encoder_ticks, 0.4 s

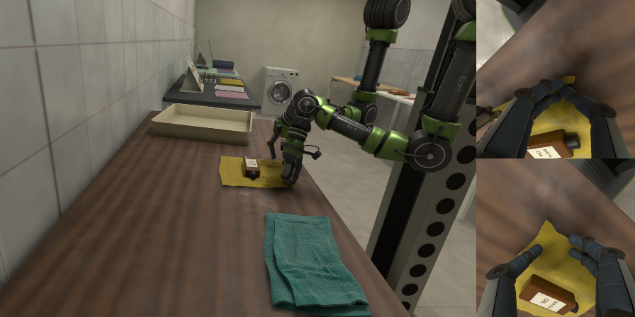R joints -33 -6 111 -39 -96 -106, 412 -87 853, -1 1 -100, -67 74 1, 40, tips 0 -29 145, 12 28 147, -12 28 147. L joints -28 -4 110 -29 -99 -105, 406 81 845, -11 -16 -98, 58 79 -19, 0, tips 0 15 143, 12 3 145, -12 3 144. Torso joints 661. Base. Camera 658 933 1249, -8 -92 -37, -99 4 10
1674,1980,3310,1604,958,838,40,0,-29,145,12,28,147,-12,28,147,1734,1997,3294,1718,921,858,0,0,15,143,12,3,145,-12,3,144,661,0,0,2048

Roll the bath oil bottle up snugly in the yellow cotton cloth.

1680,1977,3281,1607,986,853,40,0,-29,145,12,28,146,-12,28,147,1735,1998,3292,1718,922,857,0,0,9,141,12,8,143,-12,8,142,661,0,0,2048
